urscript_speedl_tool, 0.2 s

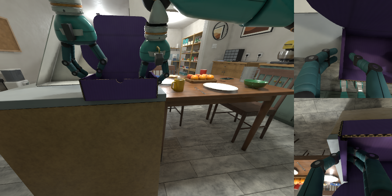R 26 92 354, 2 95 32, -99 5 -11, 3, tips 0 -7 143, 12 14 144, -12 13 145. L -184 48 327, -6 95 32, 99 2 13, 28, tips 0 24 146, 12 -22 147, -12 -22 147. Base. Camera 251, 0 38 92, 100 0 0

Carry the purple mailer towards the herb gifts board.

speedl(in_tool([0.000, 0.000, 0.000, 0.00, 0.00, 0.00]), a=5) # right
rq_move(255) # right
set_thumb([0.000, 0.001, 0.007]) # right
set_index([0.000, -0.006, -0.002]) # right
set_middle([0.000, 0.000, 0.000]) # right
speedl(in_tool([-0.033, -0.003, 0.093, 0.00, 0.00, 0.00]), a=5) # left
rq_move(199) # left
set_thumb([0.000, 0.000, 0.000]) # left
set_index([0.000, 0.000, 0.000]) # left
set_middle([0.000, 0.000, 0.000]) # left
set_base([0.000, 0.000, 0.00])
